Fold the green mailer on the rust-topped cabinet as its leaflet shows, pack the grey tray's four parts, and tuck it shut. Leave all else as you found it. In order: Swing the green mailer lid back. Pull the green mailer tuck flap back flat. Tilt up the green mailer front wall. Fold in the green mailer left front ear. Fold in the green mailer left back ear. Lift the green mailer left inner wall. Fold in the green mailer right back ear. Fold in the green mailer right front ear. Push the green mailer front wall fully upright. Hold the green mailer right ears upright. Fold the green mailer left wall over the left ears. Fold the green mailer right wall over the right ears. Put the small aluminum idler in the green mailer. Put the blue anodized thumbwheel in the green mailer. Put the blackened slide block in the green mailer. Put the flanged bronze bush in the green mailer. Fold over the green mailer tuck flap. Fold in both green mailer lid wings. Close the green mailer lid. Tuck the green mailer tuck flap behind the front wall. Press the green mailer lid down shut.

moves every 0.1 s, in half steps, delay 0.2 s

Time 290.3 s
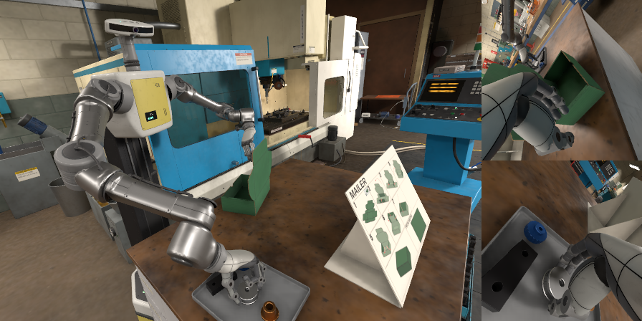C521 R491632357517597483578498563050t513518634i526582635m507584636r489544572e394544381 L506602525535593487536499593030t515473634i525426635m506426635r489425632e464557634

Rt503528494i499489498m500487497
Rt502529493i499487497m500486496r500500497
Rt502528493i498485497m500485496r500500497
Rt502527493r500500497
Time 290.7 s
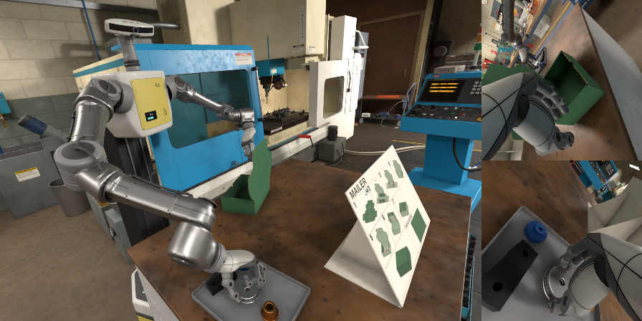C521 R491632357517597483578498563045t514521634i526581635m507583635r489544569e394544381 L506602525535593487536499593030t515473634i525426635m506426635r489425632e464557634

Rt502527493r500500497
Rt502527493r500501497
Rt502527493r500501497
R498494502t502527493r500501497
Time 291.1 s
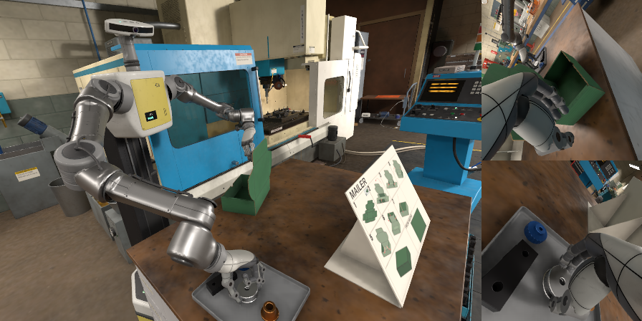C521 R491632357517597483578498563043t514522633i526581635m507581635r489544565e394544381 L506602525535593487536499593030t515473634i525426635m506426635r489425632e464557634

R498488502t501527493r500501497
R498480502t501527493r500501498
R498470504t501527493r500502499
R498456502t501527493e494472488
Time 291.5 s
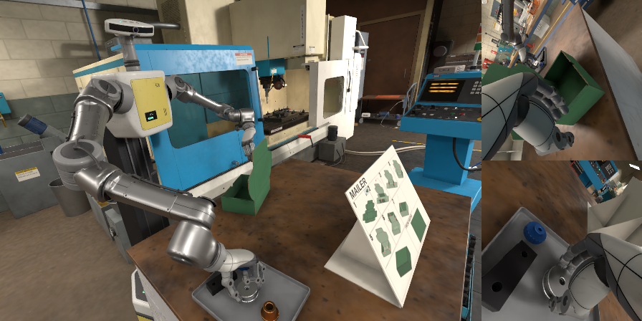C521 R491631357517597483578498563043t514522634i526581635m507581635r489545561e393543381 L506602525535593487536499593030t515473634i525426635m506426635r489425632e464557634

R498440502t501527493e492462484
R498444502t501527493e490466488
R498468504t501527493e500484494
R498490504t501527493
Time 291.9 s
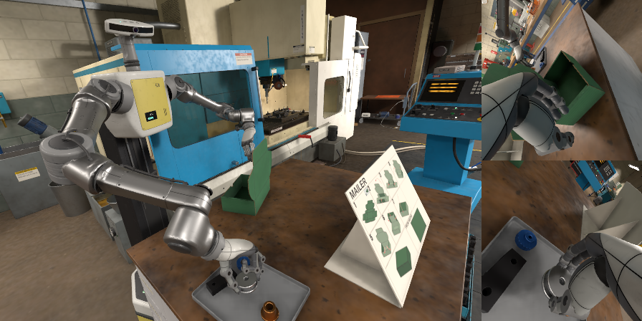C521 R491623357517597482578498563043t514522634i526581635m507581635r489547560e391537378 L506602525535593487536499593030t515473634i525426635m506426635r489425632e464557634

Rt501526493
Rt501526493
R496482514t501526493
R492448540500496500500t501526494
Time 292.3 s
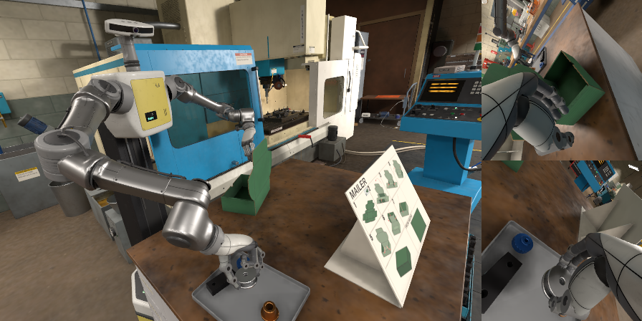C521 R491619357517597482578498563043t514522633i526581635m507581635r489547560e390535376 L506602525535593487536499593030t515473634i525426635m506426635r489425632e464557634

R488430568500492500500t501526494
R483444586500490500500t500526494
R483466598500490500500t500527493
R485484604502488500500t500527493e490480494
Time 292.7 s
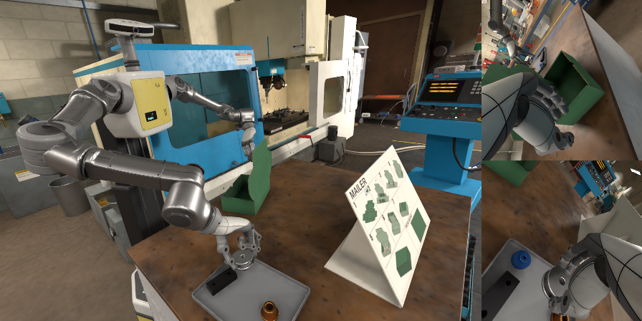C521 R489611364517597483576498565043t514522634i526581635m507581635r489547560e385528374 L506602525535593487536499593030t515473634i525426635m506426635r489425632e464557634

R485492608502488500500t500527493
R483494608502488500500t500526493
R479494610502488500500t500526493
R477494610500488500500t500527493
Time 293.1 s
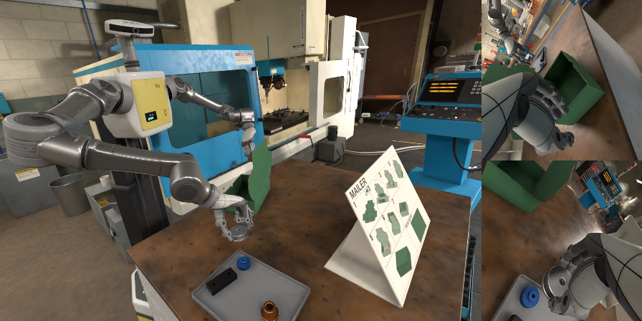C521 R486607387519597484570498571043t514522634i526581635m507581635r489547560e380523372 L506602525535593487536499593030t515473634i525426635m506426635r489425632e464557634

R475496608500488500500t500526493i499485497
R473498608502488498500t500526493
R471500606502486500500t500526493
R469498606502486500500t500526494
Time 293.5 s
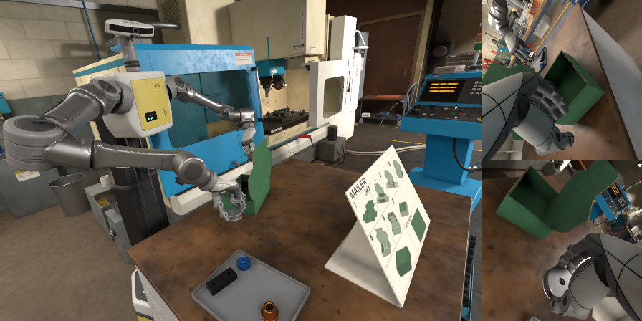C521 R482606410520597485564498577043t514522634i527581635m507581635r489547560e379525372 L506602525535593487536499593030t515473634i525426635m506426635r489425632e464557634

R479498604500486500500t500526494
R499498600500488500500t500526493
R523500598502490500500t500527493
R543500596502492500500t500527493
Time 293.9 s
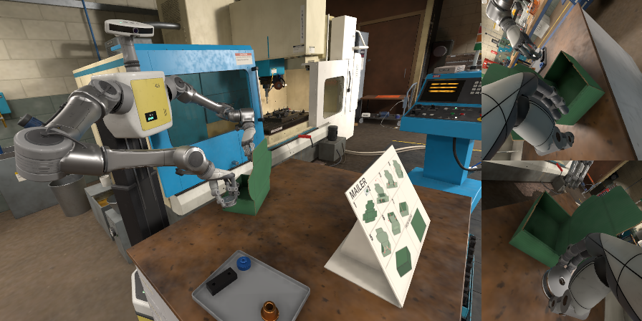C521 R477606432521597488556498583043t514522634i527580635m507581635r489547560e380532374 L506602525535593487536499593030t515473634i525426635m506426635r489425632e464557634

R553500592500492500500t500526493
R555500592500492498500t500526493
R553500592500492498500t500526493
R551498592500492500500t500526493
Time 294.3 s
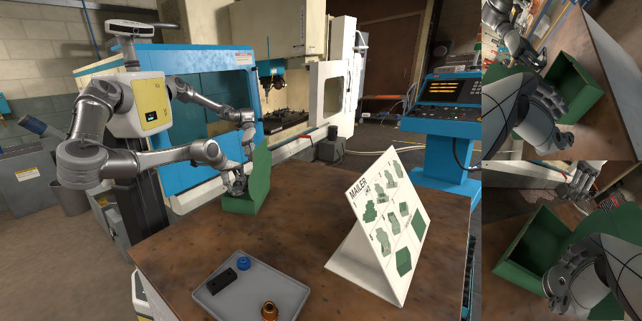C521 R487607451521597489551498586043t514522634i527580635m507581635r489547560e394542380 L506602525535593487536499593030t515473634i525426635m506426635r489425632e464557634

R553498592500492500500t500526493
R555498592502492498500t500526493
R549512586502494498500t500526493
R538540576t500526493
